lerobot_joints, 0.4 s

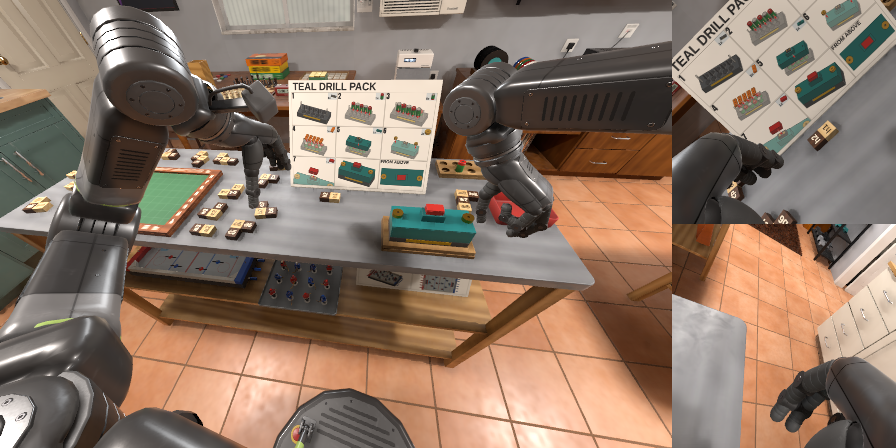R joints 132 13 -125 83 115 -107 159, 487 -159 105, 1 0 -100, -26 -96 0, 35, tips 15 22 124, 24 72 125, 6 72 125, -10 40 66, -21 39 60. L joints 80 53 -30 127 72 -115 53, 414 254 170, 0 0 -100, -100 0 0, 96, tips 15 12 123, 21 -106 124, 4 -106 125, -13 -107 122, -28 -104 102. Torso joints 208. Base. Head 18 40. Camera 129 25 413, 64 24 -73, 31 -95 -4
{"right_j1.pos": 132.0, "right_j2.pos": 12.9, "right_j3.pos": -124.7, "right_j4.pos": 83.4, "right_j5.pos": 115.4, "right_j6.pos": -107.4, "right_j7.pos": 159.1, "right_grip.pos": 36, "right_thumb_x.pos": 14.9, "right_thumb_y.pos": 21.8, "right_thumb_z.pos": 124.1, "right_index_x.pos": 23.6, "right_index_y.pos": 71.6, "right_index_z.pos": 125.2, "right_middle_x.pos": 6.0, "right_middle_y.pos": 71.8, "right_middle_z.pos": 125.2, "right_ring_x.pos": -9.5, "right_ring_y.pos": 39.9, "right_ring_z.pos": 65.7, "right_little_x.pos": -21.3, "right_little_y.pos": 39.0, "right_little_z.pos": 59.7, "left_j1.pos": 79.7, "left_j2.pos": 53.5, "left_j3.pos": -30.4, "left_j4.pos": 127.1, "left_j5.pos": 71.8, "left_j6.pos": -115.5, "left_j7.pos": 53.5, "left_grip.pos": 100, "left_thumb_x.pos": 15.1, "left_thumb_y.pos": 12.0, "left_thumb_z.pos": 123.1, "left_index_x.pos": 21.1, "left_index_y.pos": -105.7, "left_index_z.pos": 124.2, "left_middle_x.pos": 4.0, "left_middle_y.pos": -106.2, "left_middle_z.pos": 125.3, "left_ring_x.pos": -12.5, "left_ring_y.pos": -106.9, "left_ring_z.pos": 121.6, "left_little_x.pos": -28.1, "left_little_y.pos": -104.4, "left_little_z.pos": 102.2, "t1.pos": 208.4, "forward.pos": 0.0, "left.pos": 0.0, "turn_left.pos": 0.0, "pan.pos": 18.0, "tilt.pos": 40.1}

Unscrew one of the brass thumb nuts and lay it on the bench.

{"right_j1.pos": 132.5, "right_j2.pos": 13.4, "right_j3.pos": -124.7, "right_j4.pos": 84.6, "right_j5.pos": 115.5, "right_j6.pos": -107.2, "right_j7.pos": 159.6, "right_grip.pos": 37, "right_thumb_x.pos": 15.2, "right_thumb_y.pos": 21.3, "right_thumb_z.pos": 124.4, "right_index_x.pos": 23.9, "right_index_y.pos": 71.9, "right_index_z.pos": 124.7, "right_middle_x.pos": 6.8, "right_middle_y.pos": 72.2, "right_middle_z.pos": 125.3, "right_ring_x.pos": -9.5, "right_ring_y.pos": 39.9, "right_ring_z.pos": 65.7, "right_little_x.pos": -21.0, "right_little_y.pos": 38.3, "right_little_z.pos": 59.8, "left_j1.pos": 80.1, "left_j2.pos": 53.3, "left_j3.pos": -30.2, "left_j4.pos": 127.8, "left_j5.pos": 72.2, "left_j6.pos": -116.0, "left_j7.pos": 54.2, "left_grip.pos": 100, "left_thumb_x.pos": 15.0, "left_thumb_y.pos": 12.0, "left_thumb_z.pos": 123.1, "left_index_x.pos": 21.1, "left_index_y.pos": -105.7, "left_index_z.pos": 124.2, "left_middle_x.pos": 4.0, "left_middle_y.pos": -106.2, "left_middle_z.pos": 125.3, "left_ring_x.pos": -12.6, "left_ring_y.pos": -106.9, "left_ring_z.pos": 121.5, "left_little_x.pos": -28.2, "left_little_y.pos": -104.4, "left_little_z.pos": 102.2, "t1.pos": 208.3, "forward.pos": 57.2, "left.pos": 23.7, "turn_left.pos": -0.3, "pan.pos": 18.0, "tilt.pos": 40.1}
